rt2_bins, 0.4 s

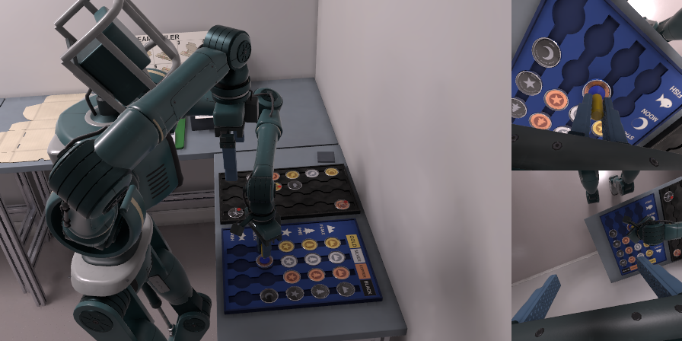R 318 -152 518, 0 0 -100, 0 100 0, 110. L 347 33 73, 1 1 -100, -55 83 0, 15. Base. Camera 437 -905 1059, -9 79 -61, 100 8 -4

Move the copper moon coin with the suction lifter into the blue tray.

0 128 128 128 128 128 128 0 132 98 125 127 128 149 255 128 128 128
